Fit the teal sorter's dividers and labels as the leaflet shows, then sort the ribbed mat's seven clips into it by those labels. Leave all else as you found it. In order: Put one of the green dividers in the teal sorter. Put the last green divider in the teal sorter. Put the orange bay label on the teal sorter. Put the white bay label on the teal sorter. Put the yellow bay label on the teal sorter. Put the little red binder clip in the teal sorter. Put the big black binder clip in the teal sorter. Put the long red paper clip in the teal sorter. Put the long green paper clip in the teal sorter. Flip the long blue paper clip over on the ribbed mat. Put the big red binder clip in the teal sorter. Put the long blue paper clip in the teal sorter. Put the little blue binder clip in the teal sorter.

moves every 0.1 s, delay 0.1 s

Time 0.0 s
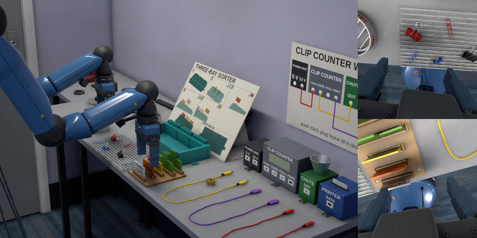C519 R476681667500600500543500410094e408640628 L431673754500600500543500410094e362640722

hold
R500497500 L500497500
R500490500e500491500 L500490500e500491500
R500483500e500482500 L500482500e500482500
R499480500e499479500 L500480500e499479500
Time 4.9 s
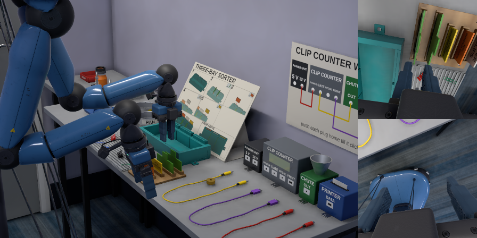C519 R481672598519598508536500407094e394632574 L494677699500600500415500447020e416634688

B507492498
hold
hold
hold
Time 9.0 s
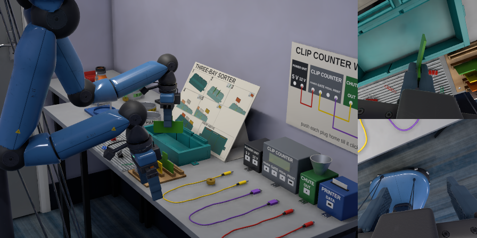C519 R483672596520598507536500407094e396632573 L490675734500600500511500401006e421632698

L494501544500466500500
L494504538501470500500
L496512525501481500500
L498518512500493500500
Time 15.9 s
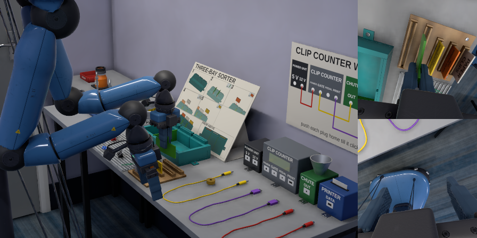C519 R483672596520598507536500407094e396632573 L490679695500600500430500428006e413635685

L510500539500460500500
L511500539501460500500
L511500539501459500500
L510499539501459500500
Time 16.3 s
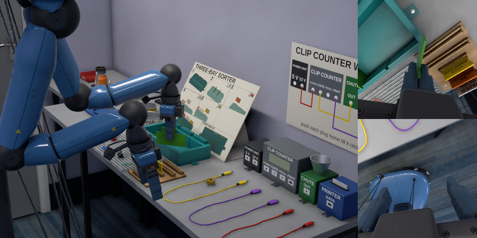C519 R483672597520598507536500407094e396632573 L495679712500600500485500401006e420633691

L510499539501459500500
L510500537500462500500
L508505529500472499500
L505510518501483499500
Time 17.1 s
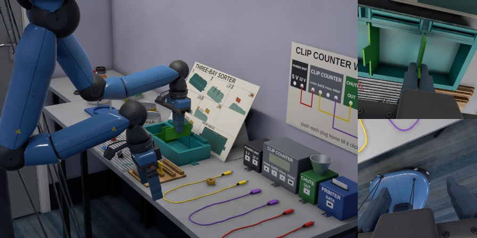C519 R483672596520598507536500407094e396632573 L500681732500600500553500415006e428629699

L499507499
L498515499
L498521499
L500523500
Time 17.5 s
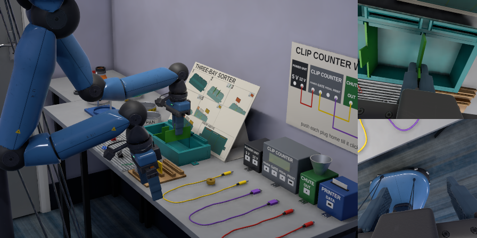C519 R483672596520598507536500407094e396632573 L500686732500600500553500415007e427629699

L499524500
L499519500499500500500
L499510499
hold
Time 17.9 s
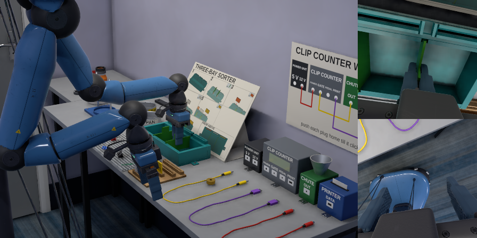C519 R483672596520598507536500407094e396632573 L500695732500600500553500415006e427629699

hold
hold
L500501499500500501510
L499501499500500501508
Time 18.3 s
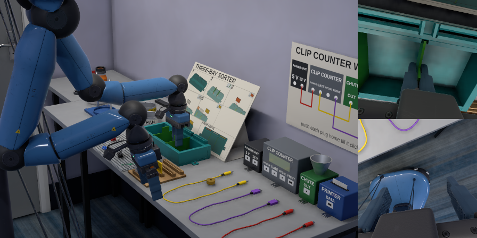C519 R483672596520598507536500407094e396632573 L500695732500600501553500415006e427629699

L499501500
hold
hold
hold
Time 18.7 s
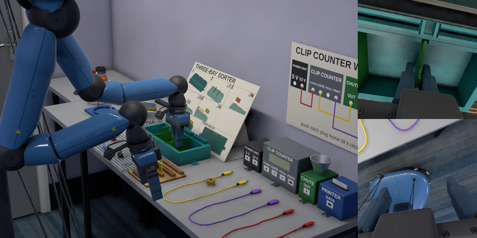C519 R483672596519598507536500407094e396632573 L500696732500600500553500415014e427629699

hold
hold
L501478500
L501458499500502500500
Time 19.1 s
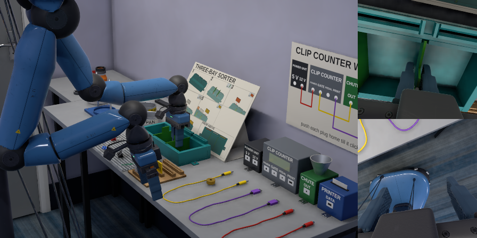C519 R483672596520598507536500407094e396632573 L500692732500600500553500415014e427629699

L498463494500509500500
L493479486500518500506
L486492472499528500500
L480499461499535500500
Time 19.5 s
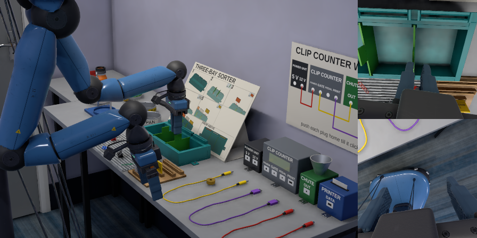C519 R483672597519598507536500407094e396632573 L497681725500600500528500404014e423631695

L478502456500538500500
L477503454500539500500
L477503454500539501500
L477503454500539501500
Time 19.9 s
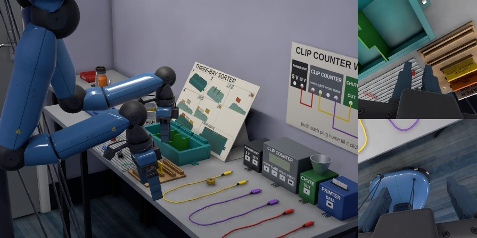C519 R483672596520598507536500407094e396632573 L487682705500600500469500405020e410636687

L477503455499539500500
L478503456499538500500
L481502461500533500500
L485502470500526500500
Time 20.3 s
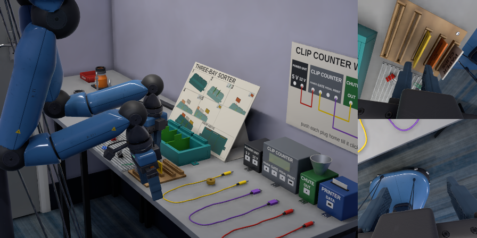C519 R483672596520598507536500407094e396632573 L477683686500600501423501437020e398638682

L491501484499515500500
L498500495
hold
hold
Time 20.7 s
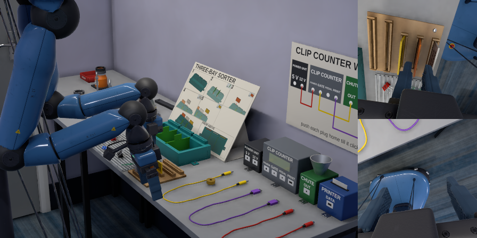C519 R483672596520598507536500407094e396632573 L475683681500600500415500448020e396638682

hold
hold
L499516500
L500531500
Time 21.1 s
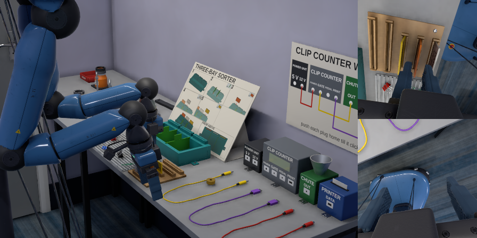C519 R483672596520598507536500407094e396632573 L475686681500600500415500447020e396638682

L500532500
L500524501
L499513500
L499504500
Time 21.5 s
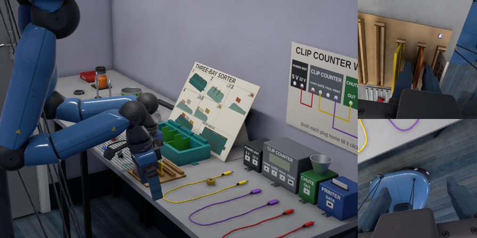C519 R483672597519598507536500407094e396632573 L475697681500600500415500447020e395638682

L500500500
L500499500500500500480
hold
hold
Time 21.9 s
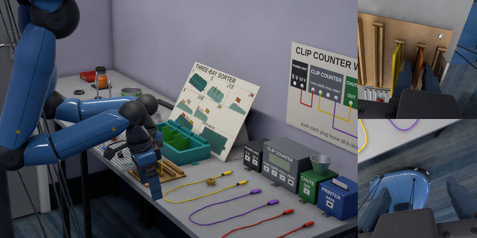C519 R483672596520598507536500407094e396632573 L475697681500600500415500447015e395638682

hold
hold
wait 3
L500491500
L500482500
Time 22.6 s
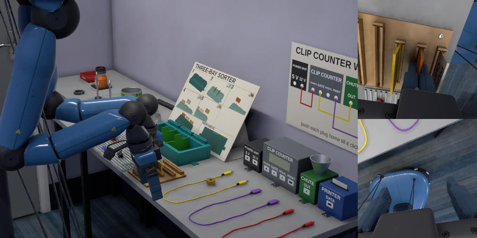C519 R483672596520598507536500407094e396632573 L475696681500600500415500447006e395638682

L500473500
L500467501
L501465505
L503468512
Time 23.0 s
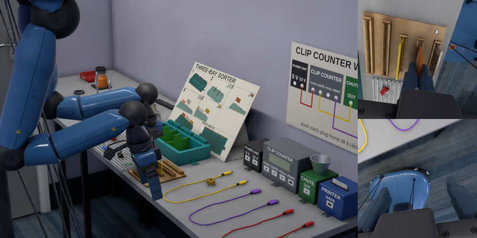C519 R483672596520598507536500407094e396632573 L475684682500600500415500447006e396638682

L508481530
L512494548
L514499558
L515500563
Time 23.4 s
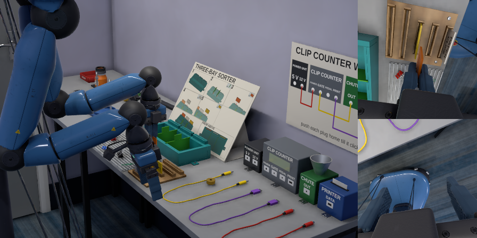C519 R483672596520598507536500407094e396632573 L479676698500600499415499447006e404637685

L516500564
L516500563
L515500564
L515500564
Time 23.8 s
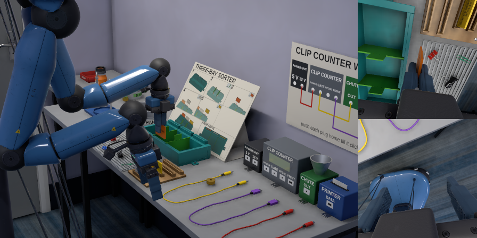C519 R483672596520598507536500407094e396632573 L486677726500600499415499447006e417634695

L516500564
L516500564
L515500562
L514501558
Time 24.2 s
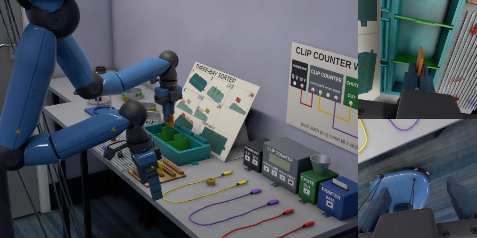C519 R483672596520598507536500407094e396632573 L493677754500600499415499447006e429624711

L510508542
L506513524
L503510510
hold
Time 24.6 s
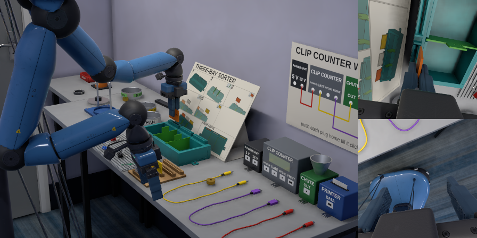C519 R483672597520598507536500407094e396632573 L496680770500600499415499447006e435617720

hold
hold
hold
hold
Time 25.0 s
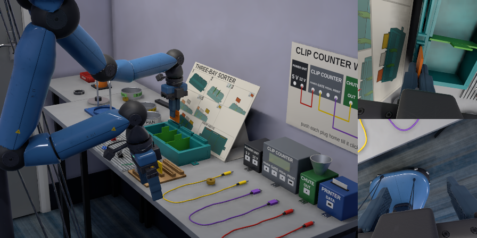C519 R483672596520598507536500407094e396632573 L497681770500600500415500447006e435617719

hold
L501500500
hold
hold
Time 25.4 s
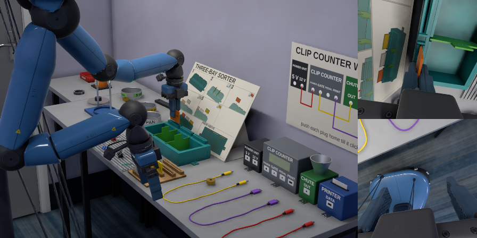C519 R483672596520598507536500407094e396632573 L497681770500600500415500447006e435617719

hold
L499506501
L499512501
L499512501
L500511501
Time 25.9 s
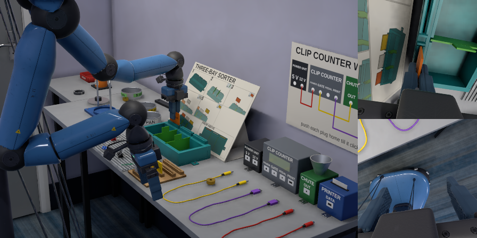C519 R483672596520598507536500407094e396632573 L497684771500600500415500447006e436617720

L500507500
hold
hold
hold
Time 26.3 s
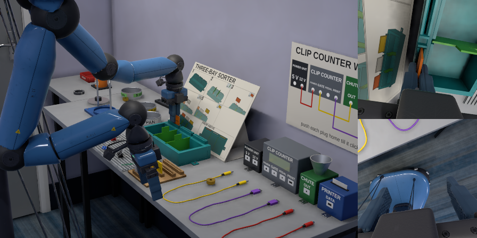C519 R483672596520598507536500407094e396632573 L497686771500600500415500447006e436616720

L500500500500500500500
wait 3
L500500500500500500510
L500500500500500500508
hold
hold
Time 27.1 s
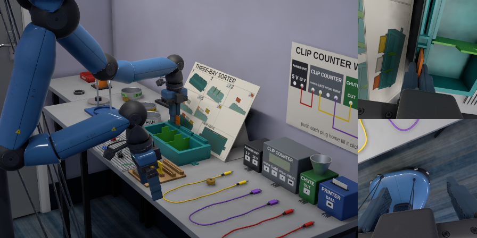C519 R483672596520598507536500407094e396632573 L497686771500600500415500447006e436616720

hold
hold
hold
hold
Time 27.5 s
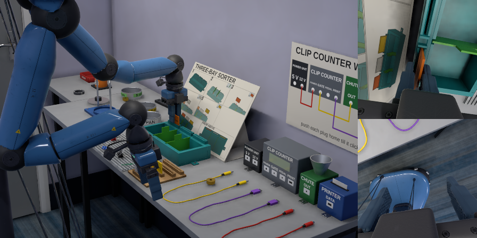C519 R483672596520598507536500407094e396632573 L497686771500600500415500447014e436616720

hold
hold
hold
L499499500500500501500
hold
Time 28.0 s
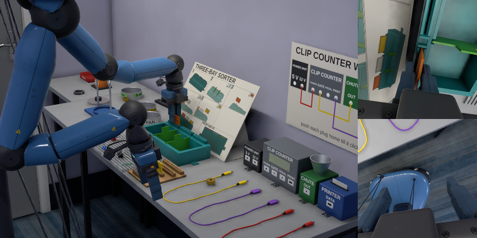C519 R483672596520598507536500407094e396632573 L497686771500600500415500447014e436616720

hold
L500484499
L500470496
L497473489
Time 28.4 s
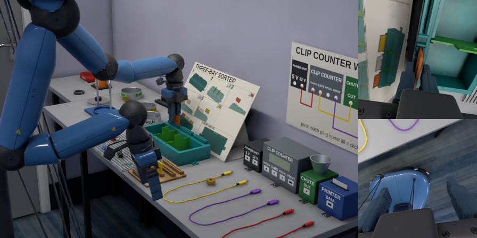C519 R483672597519598507536500407094e396632573 L497681771500600500415500447014e435617719

L494483479500500500506
L489494463
L484503449
L482506442
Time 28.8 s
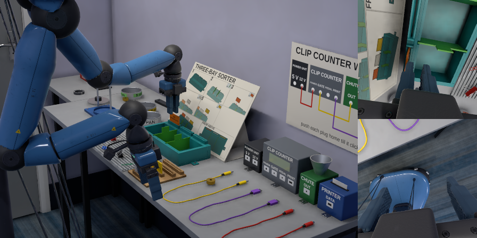C519 R483672597519598507536500407094e396632573 L493675758500600501415500447020e427626708

L482506440
L481506439
L481507439
L481507439
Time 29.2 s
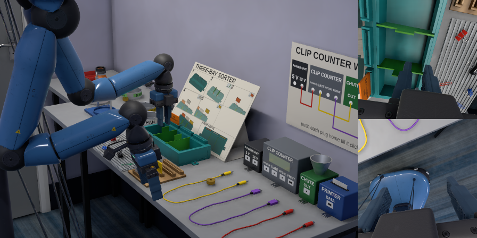C519 R483672596519598507536500407094e396632573 L485678732500600501415500447020e413635693

L481506439
L481506439
L481506439
L481506439
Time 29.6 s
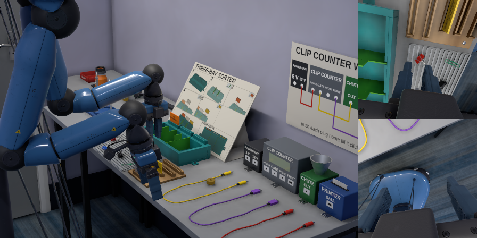C519 R483672596519598507536500407094e396632573 L477680705500600501415500447020e399638684

L482507440
L484506448
L487504459
L493502477
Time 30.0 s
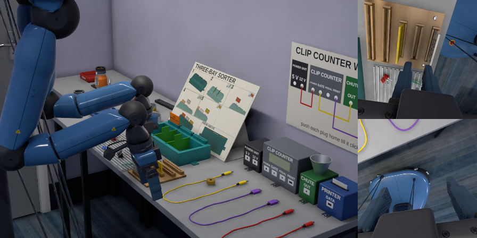C519 R483672596520598507536500407094e396632573 L469683681500600501415500447020e390638682

L498501492
L500501499
hold
hold
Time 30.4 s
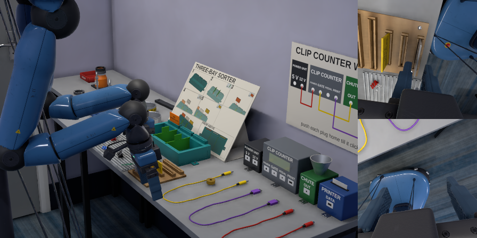C519 R483672596520598507536500407094e396632573 L468683677500600500415500447020e390638682

hold
L499516500
L499531500
L499531500
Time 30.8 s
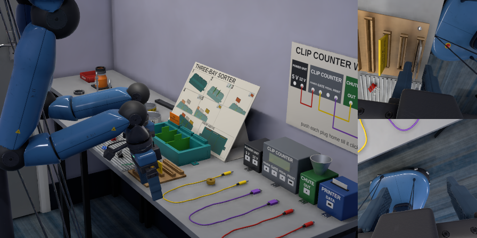C519 R483672596520598507536500407094e396632573 L468690677499600500415500447020e389638682

L499524500
L499513500
L500504500
hold
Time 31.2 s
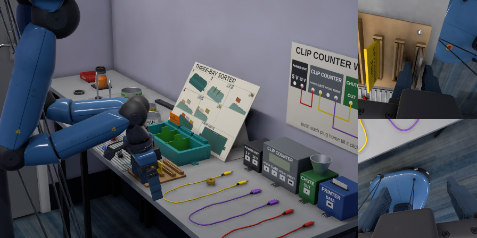C519 R483672596520598507536500407094e396632573 L468697677499600500415500447020e388638682

L500499500500500499480
hold
hold
hold
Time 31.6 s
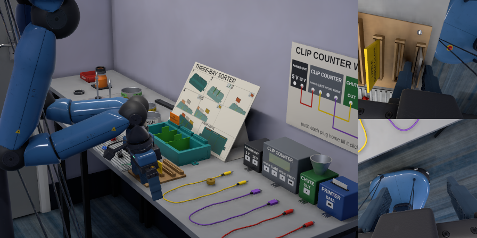C519 R483672596520598507536500407094e396632573 L468697677500600500415500447012e388638682

hold
hold
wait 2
L500491500
L500482500
